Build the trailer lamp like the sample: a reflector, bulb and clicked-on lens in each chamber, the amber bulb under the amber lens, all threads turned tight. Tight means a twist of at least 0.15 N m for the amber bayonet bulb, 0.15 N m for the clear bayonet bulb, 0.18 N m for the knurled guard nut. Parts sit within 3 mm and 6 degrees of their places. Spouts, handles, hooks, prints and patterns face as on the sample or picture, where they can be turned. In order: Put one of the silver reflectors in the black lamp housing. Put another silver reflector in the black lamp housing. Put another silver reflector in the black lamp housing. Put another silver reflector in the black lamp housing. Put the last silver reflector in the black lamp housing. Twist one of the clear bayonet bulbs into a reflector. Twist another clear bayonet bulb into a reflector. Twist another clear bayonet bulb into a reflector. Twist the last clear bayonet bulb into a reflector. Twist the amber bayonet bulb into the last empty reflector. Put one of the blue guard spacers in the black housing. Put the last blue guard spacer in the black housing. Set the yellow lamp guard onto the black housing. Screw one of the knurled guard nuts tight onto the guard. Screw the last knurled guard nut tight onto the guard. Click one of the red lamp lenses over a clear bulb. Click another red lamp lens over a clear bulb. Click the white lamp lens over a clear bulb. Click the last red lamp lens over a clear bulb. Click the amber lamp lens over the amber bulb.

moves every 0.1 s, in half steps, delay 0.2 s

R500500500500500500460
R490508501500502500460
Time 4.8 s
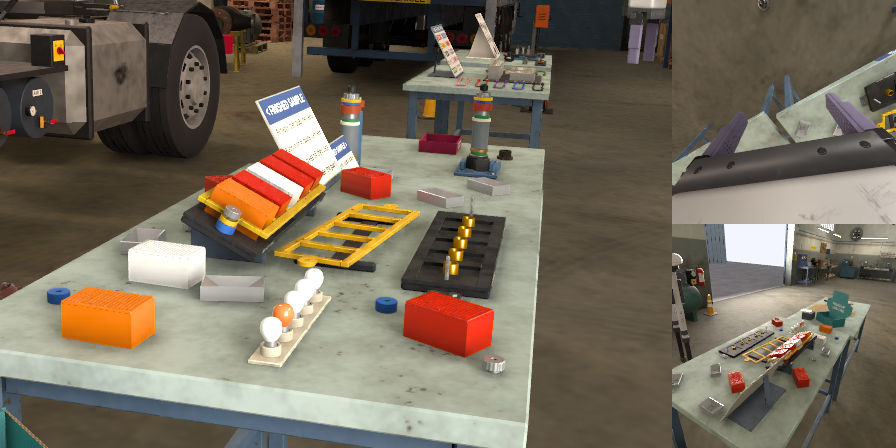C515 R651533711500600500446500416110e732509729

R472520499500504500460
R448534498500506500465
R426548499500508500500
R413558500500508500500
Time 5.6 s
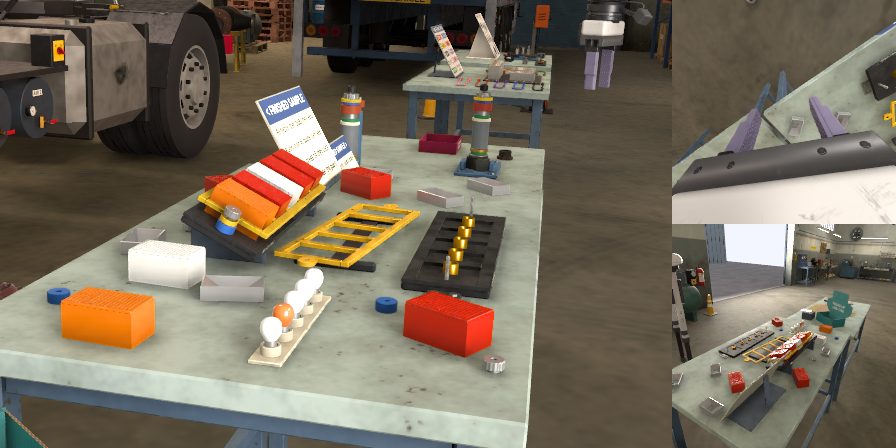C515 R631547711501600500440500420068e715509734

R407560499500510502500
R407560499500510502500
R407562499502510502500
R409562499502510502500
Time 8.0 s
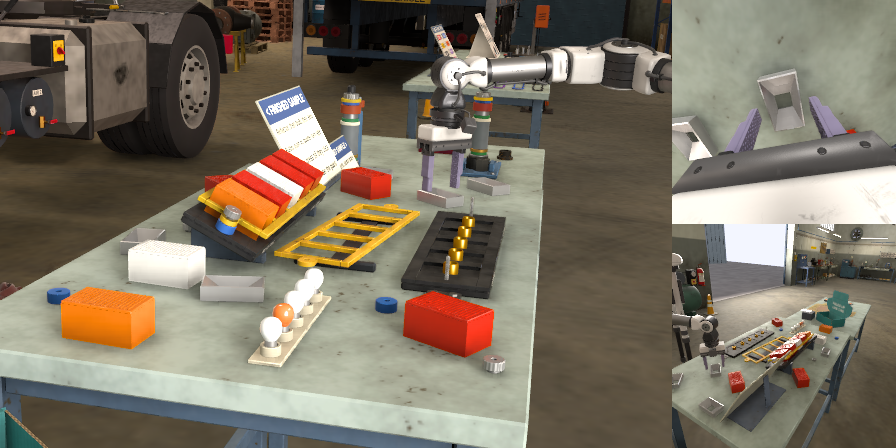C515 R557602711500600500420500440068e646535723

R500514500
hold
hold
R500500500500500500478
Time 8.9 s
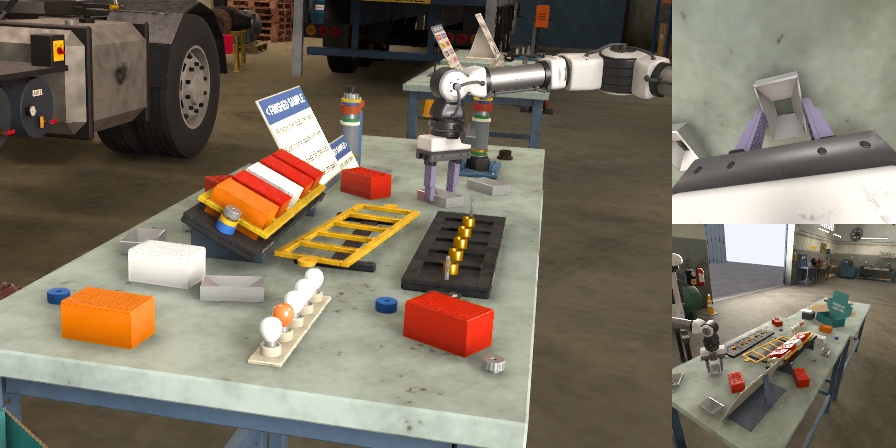C515 R557607711500600500420500440049e646538723

R500500500500500500496
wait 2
R500480498
R501462492
R502450468500492500500
R503450440500482500500
R504450418500476500500
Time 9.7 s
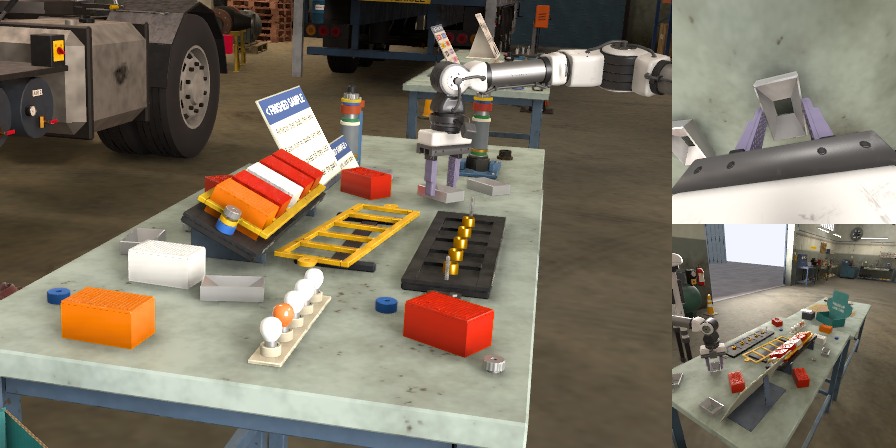C515 R557603710500600500420500440049e646536723

R503456408500474500500
R503464404500472500500
R504474400500474498500
R502484398500474498500
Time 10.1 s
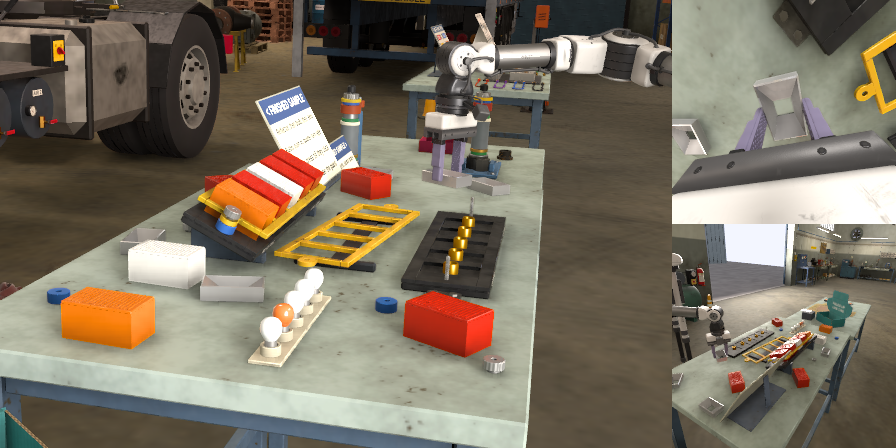C515 R557592694499600500431500428049e644530720

R502494396500474500500
R504502398498476500500
R504508398498476500500
R504516398500474500500
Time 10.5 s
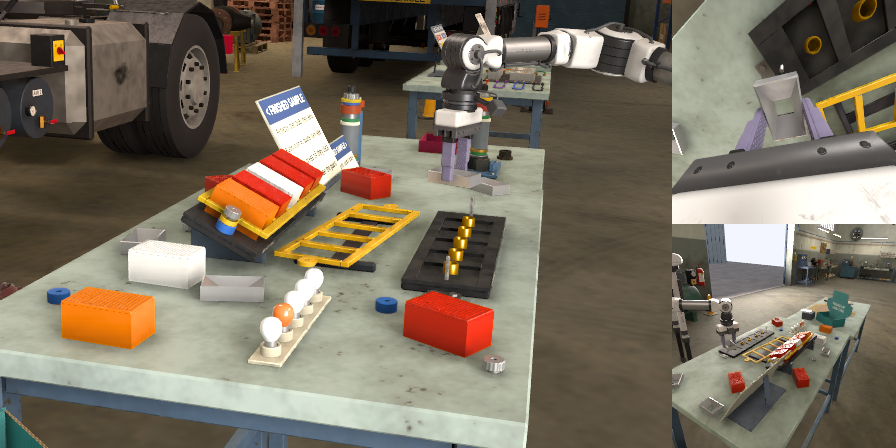C515 R557589675500600500445500417049e637527713

R504522400500474500500
R503524408498476500500
R501524422498478502500
R501520442500484502500
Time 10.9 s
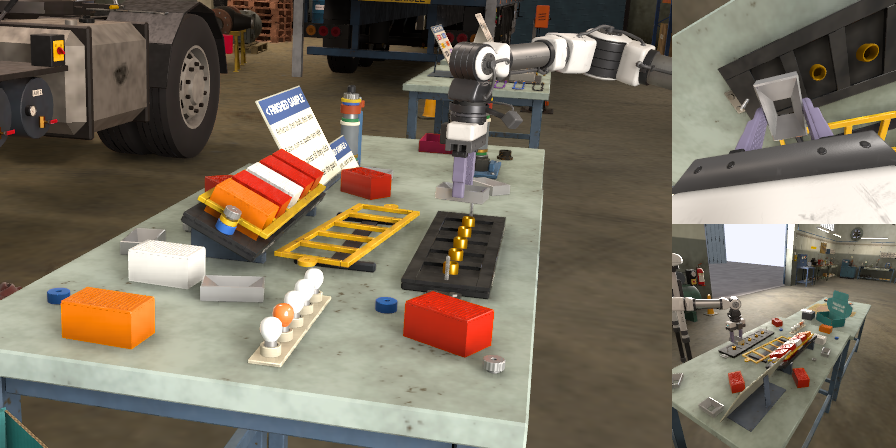C515 R558591652500600500462500408049e629529704

R500512462500490500500
R500504482
hold
R500500500
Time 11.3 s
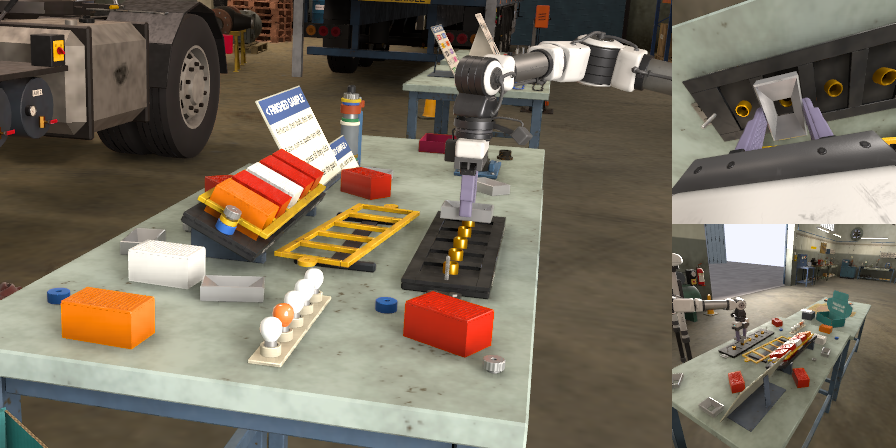C515 R558596637500600500475500403049e624532698

hold
hold
R498506502
R496512504502498500500
R496514502
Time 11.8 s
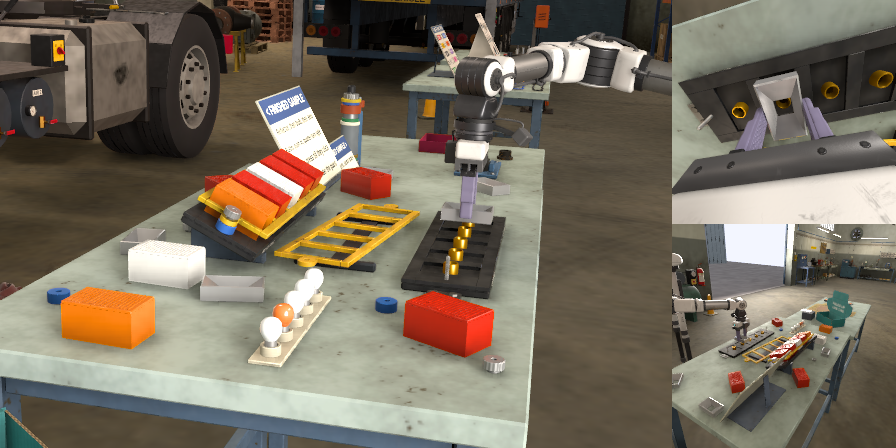C515 R558596636500600499476499403049e624532697

R498514500
R500518500
R502520500
R502520500
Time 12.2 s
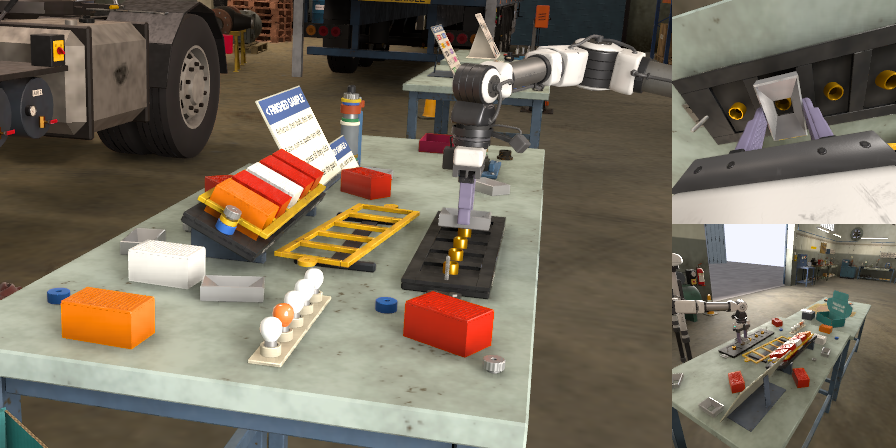C515 R557599636500600500477500403049e623533697

R500518502
R500512500
R498506500500502500512
hold
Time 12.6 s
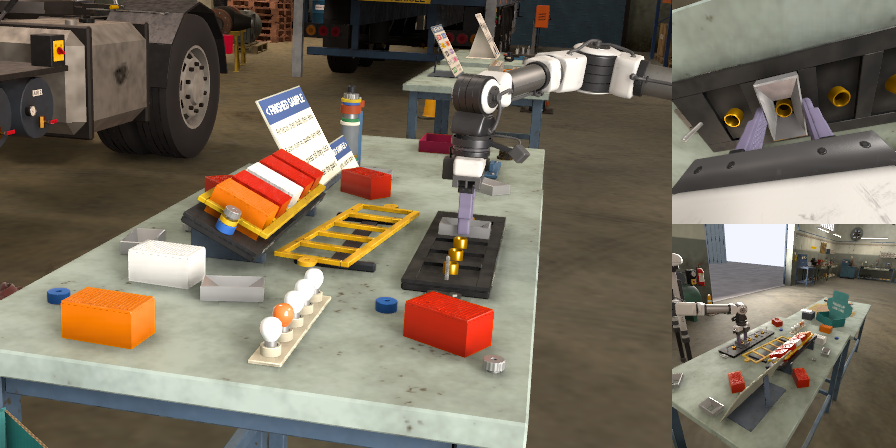C515 R558603636500600500477500403049e623535697

hold
hold
hold
hold
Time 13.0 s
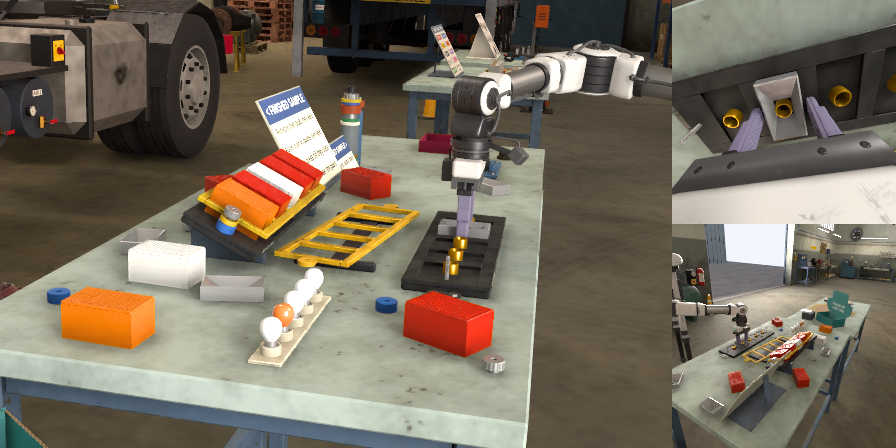C515 R557604636500600500476500403061e623536697

R502482500
R503462506500500500507
R509450529500506500500
R516450556500514500500
R521462581500520500500
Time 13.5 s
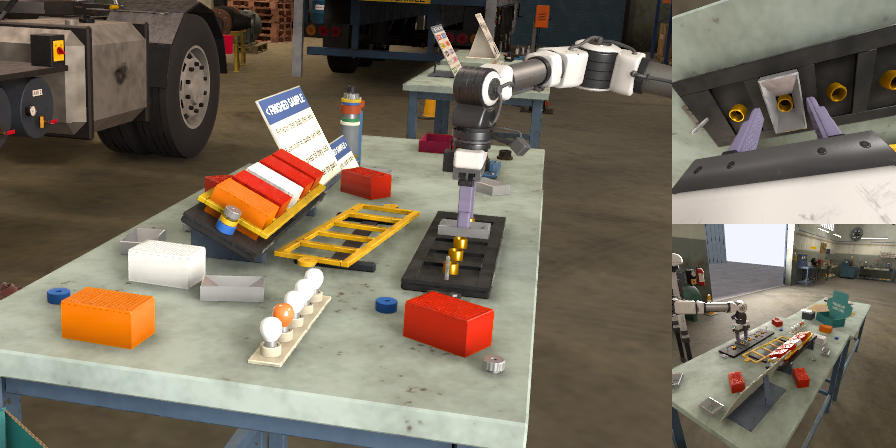C515 R558599637500600500476500403061e624534697

R525474596500524500500
R526486602500522500500e557480563
R526492602500520500500
R526496602500518498500
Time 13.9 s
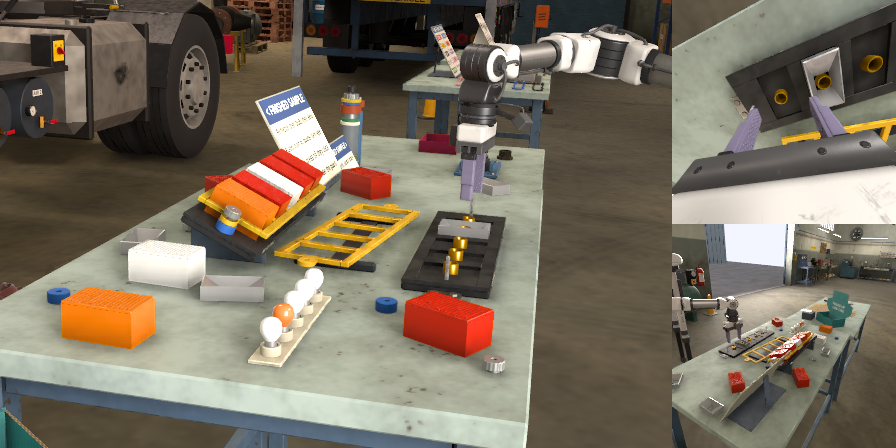C515 R563591655499600500461500408068e633528709

R526498604500518498500
R526500604500520500500
R528500602500520500500
R526500602500520500500
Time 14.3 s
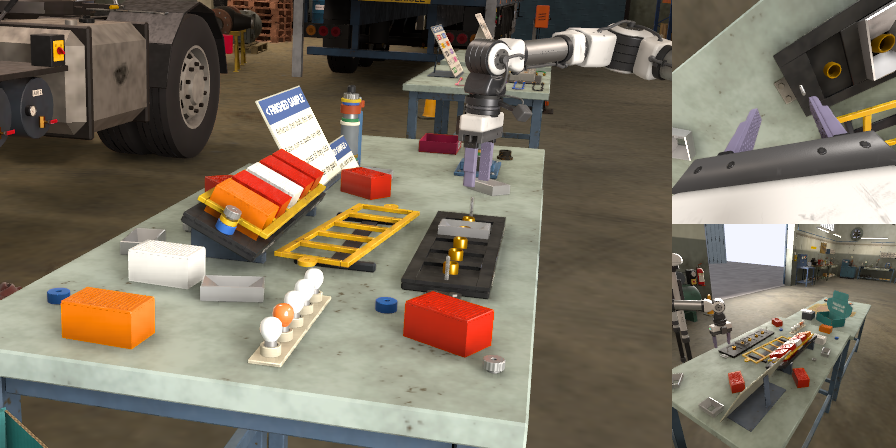C515 R568590675500600500450500413068e646526721

R526500602500520500500
R526500604500520500500
R526500604500520498500
R526502604500520498500
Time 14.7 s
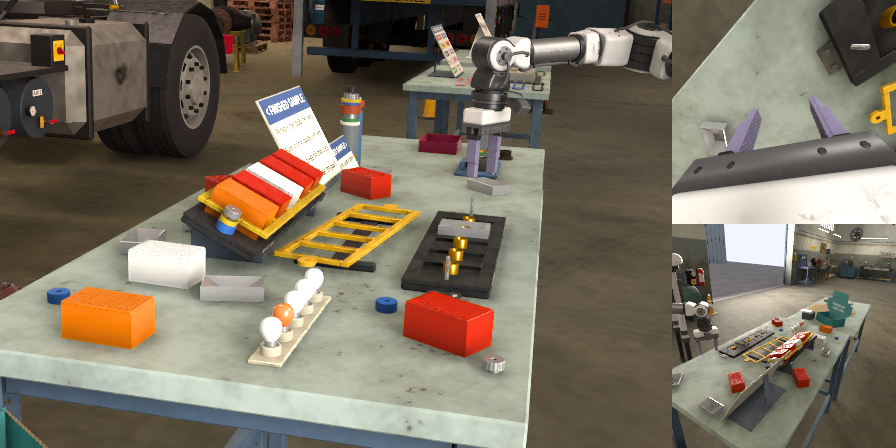C515 R575590700499600500436500423068e659526730

R526504602500518500500
R526508602502518500500
R527514600502520500500
R524524591500522500500
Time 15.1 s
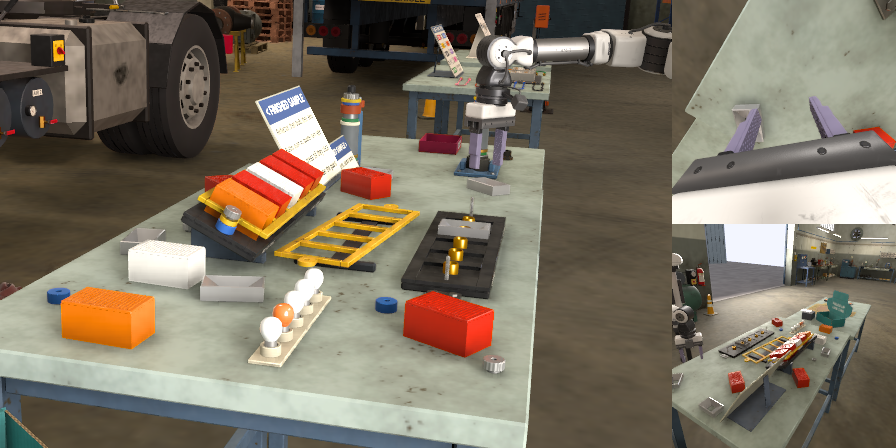C515 R581591722500600500425500433068e669527735

R521530579500522500500
R514526556500516500500
R508518535500510500500
R504510517
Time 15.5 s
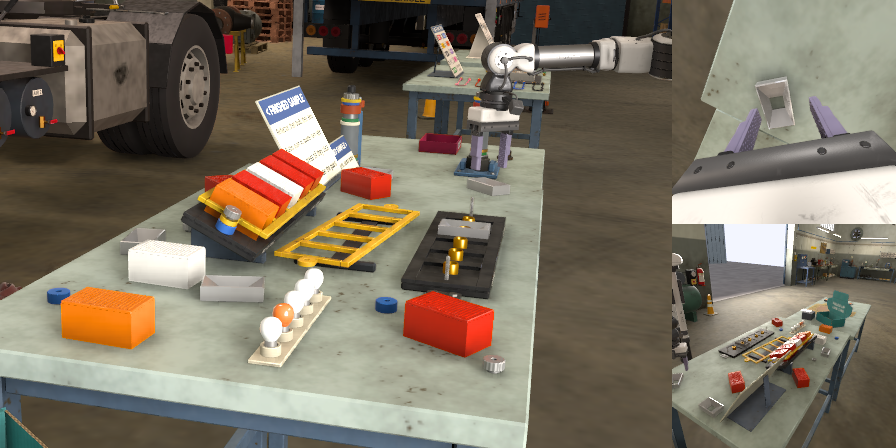C515 R587596741500600500416500446068e676530738

hold
R500500500
hold
R500502500
R500512498
R500522498502498500500
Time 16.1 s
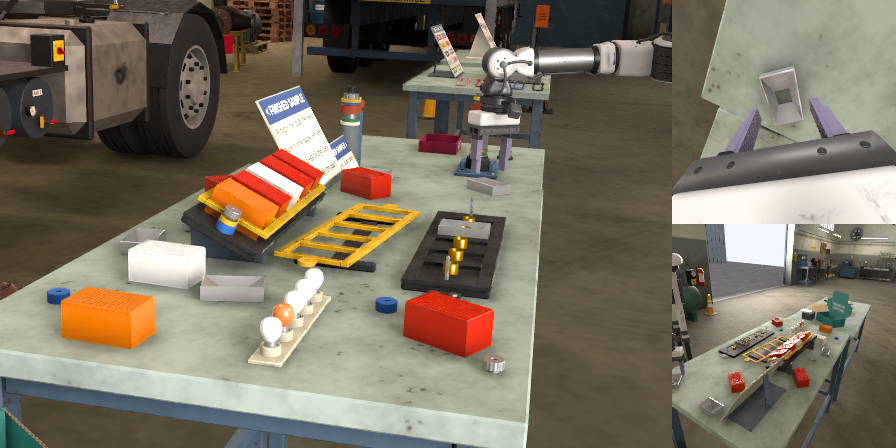C515 R588598744500600500414500448068e677532738

R500528500
R500530500500500500500
R500530500
R500524500
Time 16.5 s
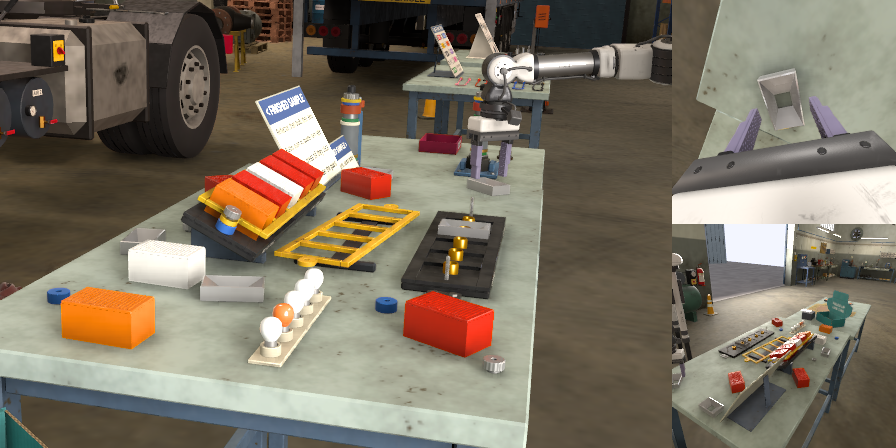C515 R588602744500600501415500448068e677534738

R500512500
hold
hold
R500500500500500500478
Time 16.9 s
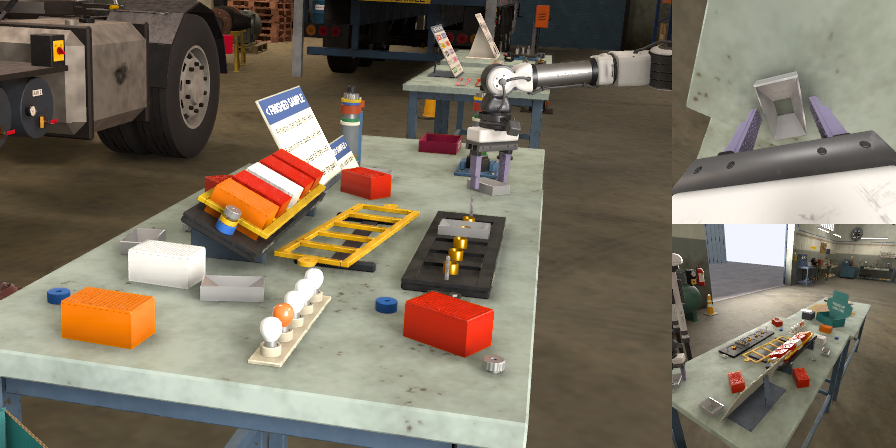C515 R588607744500600500415500448068e677536739

hold
hold
hold
hold
hold
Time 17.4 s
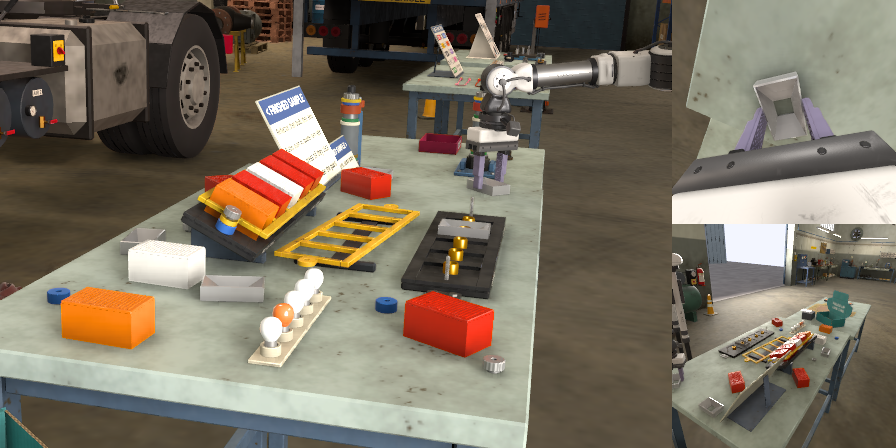C515 R588607744500600500415500448049e677536739

R500500500500500500496
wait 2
R500482498
R499464492500498500500
R490462465500492500500
R484470434500484500500
R476476413500480500500
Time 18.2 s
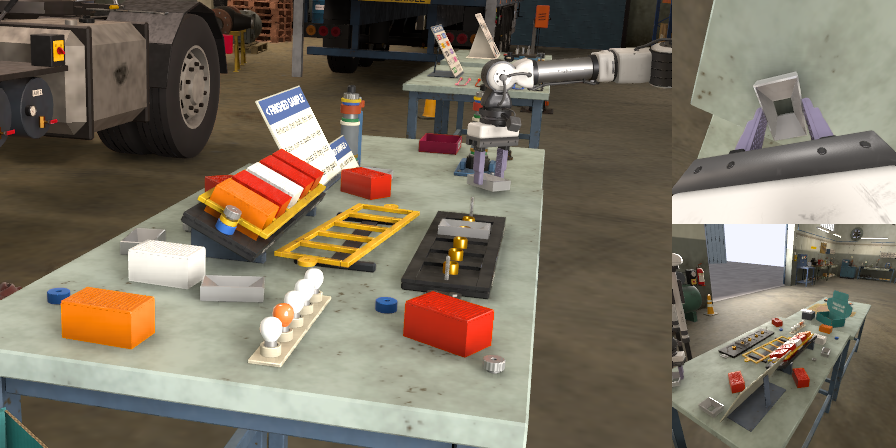C515 R588604743500600500415500448049e677534738

R475478406500478500500
R475480402500478500500
R475482402500478500500
R473482402500478500500
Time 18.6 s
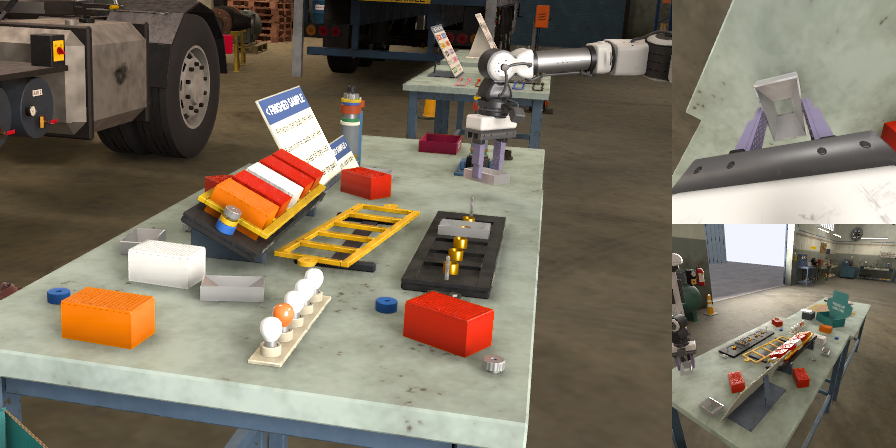C515 R583597726500600500423500436049e672531736

R473480402498478500500
R475480402498478500500
R475482402500478500500
R473484402500480500500
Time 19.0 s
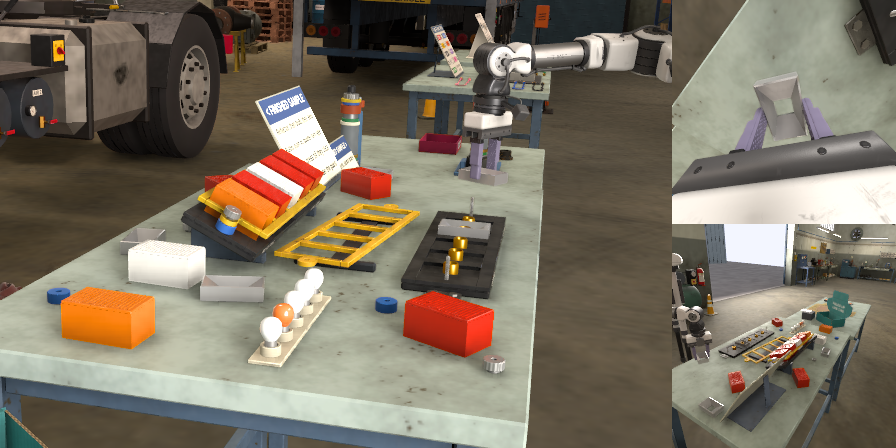C515 R577593705500600500435500424049e662528732

R473486400500480500500
R473490402500478500500
R473492402500476500500
R473496402500476500500
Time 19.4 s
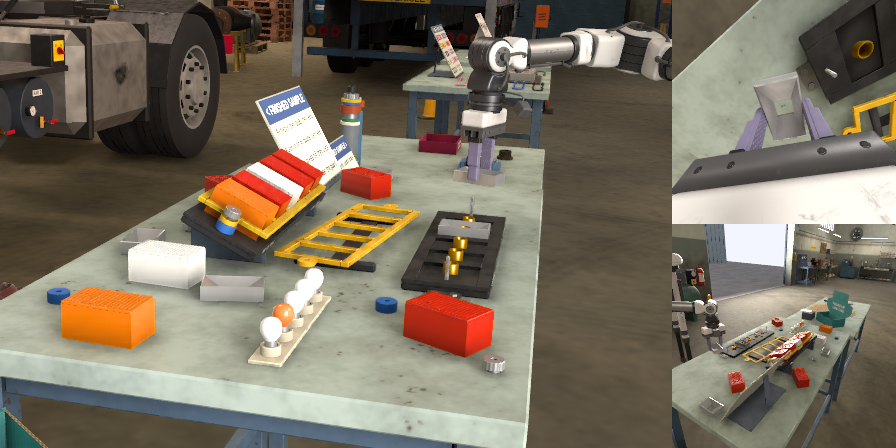C515 R571590684500600500448500415049e651527725

R475502402500478500500
R480516417498478500500
R483530438498476502500
R490534467500482502500
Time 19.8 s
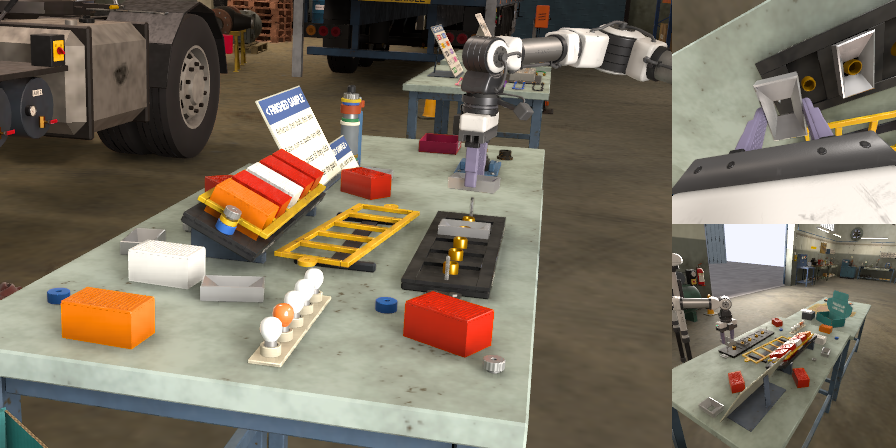C515 R565589662500600501463501407049e638527714

R497530490500490500500
R500518500
hold
hold
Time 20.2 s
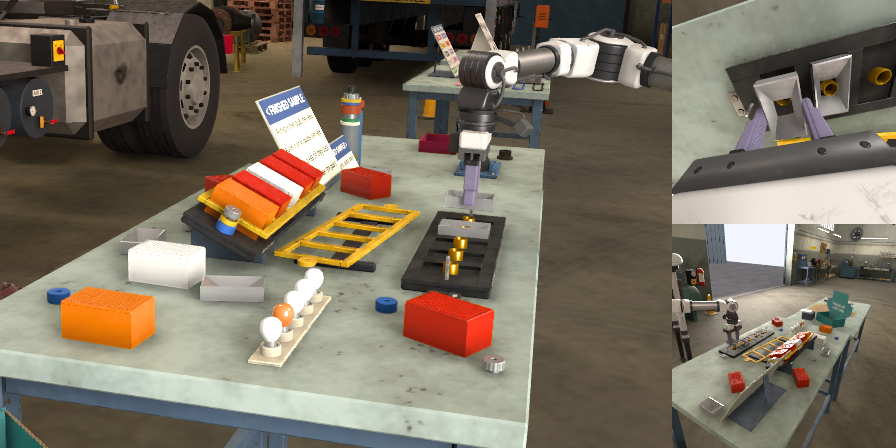C515 R562595654500600500476500403049e633531709

hold
R500508500
R500516500
R500520500
R500520500
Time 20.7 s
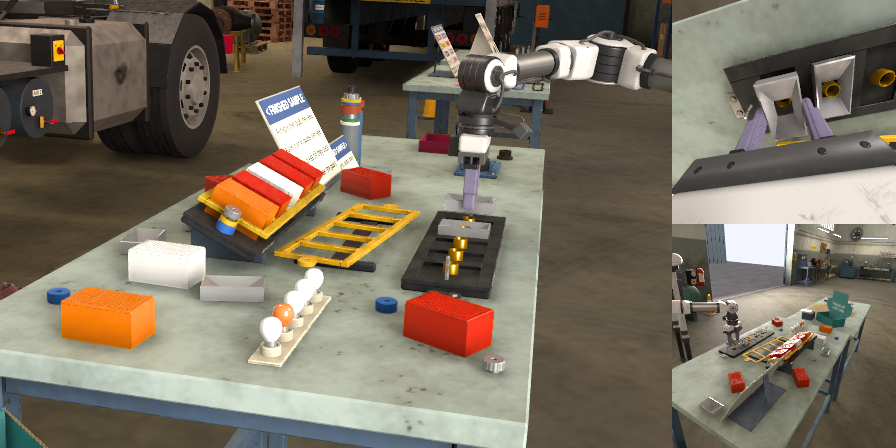C515 R562597654500600500476500403049e633532709

R502522500
R502524500
R500518502
R498508500502500500512
